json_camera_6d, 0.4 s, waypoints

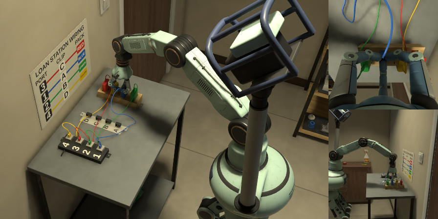R -199 -89 1988, -9 77 63, -62 -54 57, 11, tips 0 -13 132, 12 7 132, -11 6 131. Base. Camera 1435, 5 -71 -70
{"arm": {"position": [-0.199, -0.089, 1.988], "rotation": [-0.778, 0.344, -0.525, -0.622, -0.539, 0.569], "gripper": 0.011, "thumb": [0.000, -0.013, 0.132], "index": [0.012, 0.007, 0.132], "middle": [-0.011, 0.006, 0.131]}, "base": [0.000, 0.000, 0.000]}

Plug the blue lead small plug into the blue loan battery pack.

{"arm": {"position": [-0.194, -0.099, 1.994], "rotation": [-0.783, 0.390, -0.484, -0.619, -0.565, 0.545], "gripper": 0.000, "thumb": [0.000, -0.012, 0.131], "index": [0.009, 0.004, 0.130], "middle": [-0.010, 0.006, 0.131]}, "base": [0.000, 0.000, 0.000]}
